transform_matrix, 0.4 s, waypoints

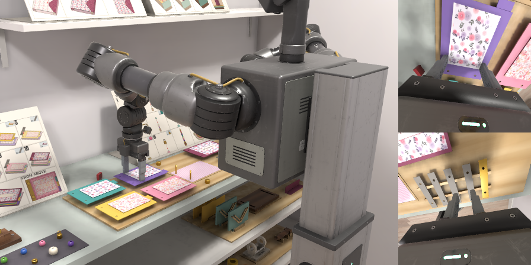R 432 -343 904, 0 0 -100, 4 -100 0, 27. L 551 129 858, 0 0 -100, -100 -4 0, 74. Base. Camera -556 946 1466, 66 -68 -32, -71 -70 1
right matrix: 0.999 0.043 -0.005 0.432 0.043 -0.999 0.003 -0.343 -0.004 -0.003 -1.000 0.904; gripper: 0.027
left matrix: 0.039 -0.999 0.002 0.551 -0.999 -0.039 0.001 0.129 -0.001 -0.002 -1.000 0.858; gripper: 0.074
base: 0.000 0.000 0.000

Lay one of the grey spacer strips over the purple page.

right matrix: 0.999 0.043 -0.006 0.431 0.043 -0.999 -0.002 -0.357 -0.006 0.002 -1.000 0.904
left matrix: 0.039 -0.999 0.003 0.551 -0.999 -0.039 0.002 0.130 -0.002 -0.003 -1.000 0.857; gripper: 0.068
